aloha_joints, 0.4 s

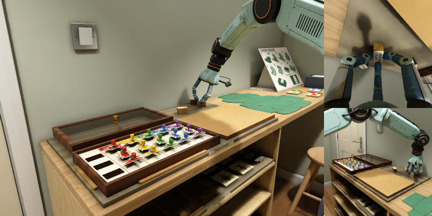R joints 27 49 59 28 60 -136, 623 -234 47, 26 25 -93, -12 97 23, 20, tips 0 -20 146, 16 11 146, -13 7 144. Torso joints 247. Base. Camera -35 561 291, 74 -62 -27, -65 -76 -3
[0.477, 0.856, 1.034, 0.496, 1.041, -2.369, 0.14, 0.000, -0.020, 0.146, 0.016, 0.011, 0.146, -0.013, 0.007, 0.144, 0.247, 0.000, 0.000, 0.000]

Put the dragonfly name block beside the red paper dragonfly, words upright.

[0.479, 0.844, 1.029, 0.491, 1.057, -2.361, 0.04, 0.000, -0.017, 0.145, 0.013, 0.008, 0.144, -0.013, 0.007, 0.144, 0.247, 0.000, 0.000, 0.000]
